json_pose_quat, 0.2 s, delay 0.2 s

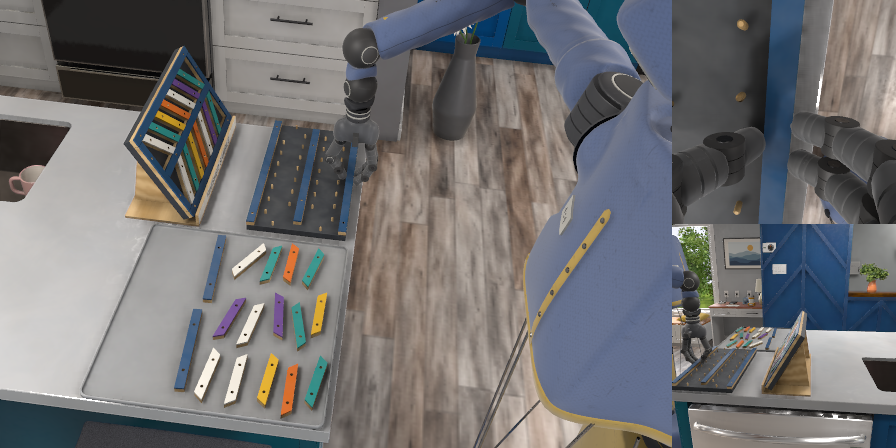R 531 -610 964, 0 -1 -100, -100 -3 1, 16, tips 0 -25 176, 15 14 178, -15 13 178. Base. Camera 483 885 2149, 4 -74 -67, -99 -11 6
{"arm": {"position": [0.531, -0.610, 0.964], "rotation": [0.004, 0.718, -0.696, 0.001], "gripper": 0.016, "thumb": [0.000, -0.025, 0.176], "index": [0.015, 0.014, 0.178], "middle": [-0.015, 0.013, 0.178]}, "base": [0.000, 0.000, 0.000]}

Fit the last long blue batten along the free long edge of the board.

{"arm": {"position": [0.532, -0.610, 0.964], "gripper": 0.025, "thumb": [0.000, -0.028, 0.176], "index": [0.015, 0.021, 0.178], "middle": [-0.015, 0.020, 0.178]}}
